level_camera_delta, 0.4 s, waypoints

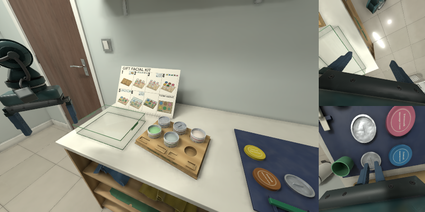R 697 356 75, 0 100 1, 36 -1 93, 16. L -346 231 283, 0 100 0, -87 0 -49, 110. Base. Camera 405, 0 49 87, 100 0 0

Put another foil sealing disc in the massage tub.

R497527498500502500500 L500500500 B500500500
